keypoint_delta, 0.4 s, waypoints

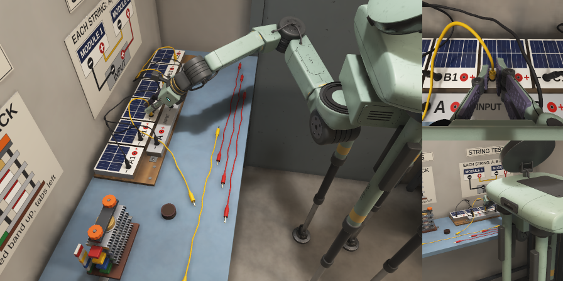R -216 733 830, -70 71 12, 17 0 99, 11. Camera 806, 0 74 68, 100 1 0

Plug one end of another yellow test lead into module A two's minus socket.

R499514502504502507501503489
